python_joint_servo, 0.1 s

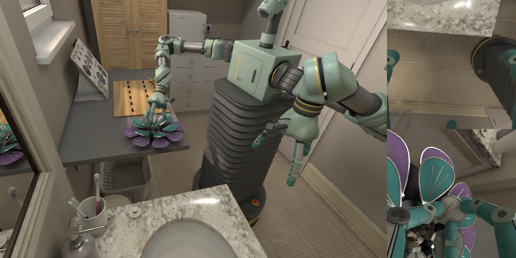R joints 89 43 -109 112 -138 32 -87, 559 -64 91, 47 59 -65, 88 -28 38, 26, tips 0 -20 145, 19 10 146, -19 10 146. L joints 114 79 -87 104 -141 151 -101, 373 478 275, 0 0 -100, 40 -91 0, 142, tips 0 82 147, 71 -41 147, -71 -41 147. Torso joints 347. Base. Camera 818 707 645, -44 -69 -58, -87 48 9
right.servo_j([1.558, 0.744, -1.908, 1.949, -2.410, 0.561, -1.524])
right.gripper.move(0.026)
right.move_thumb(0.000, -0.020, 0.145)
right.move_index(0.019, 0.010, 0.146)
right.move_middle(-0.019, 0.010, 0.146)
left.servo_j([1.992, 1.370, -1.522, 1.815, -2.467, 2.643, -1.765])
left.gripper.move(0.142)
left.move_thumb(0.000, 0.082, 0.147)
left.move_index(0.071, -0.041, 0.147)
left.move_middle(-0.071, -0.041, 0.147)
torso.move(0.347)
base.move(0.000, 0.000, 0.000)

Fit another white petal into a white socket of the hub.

right.servo_j([1.551, 0.743, -1.907, 1.943, -2.414, 0.558, -1.524])
right.gripper.move(0.011)
right.move_thumb(0.000, -0.014, 0.142)
right.move_index(0.009, 0.006, 0.141)
right.move_middle(-0.009, 0.005, 0.141)
